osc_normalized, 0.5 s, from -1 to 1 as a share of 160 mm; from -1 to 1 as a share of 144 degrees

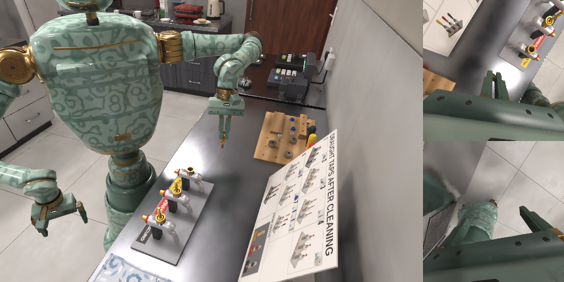R 327 -249 822, 0 0 -100, 0 -100 0, 110. L 394 297 1079, 28 -17 -95, -45 -89 3, 7. Base. Camera 959 -31 1561, -71 35 -61, 43 90 2

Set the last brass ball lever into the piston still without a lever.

[0.000, 0.000, 0.000, 0.000, 0.000, 0.000, -1.00, 0.184, -0.673, 0.058, -0.010, -0.025, -0.104, 1.00, 0.000, 0.000, 0.000]
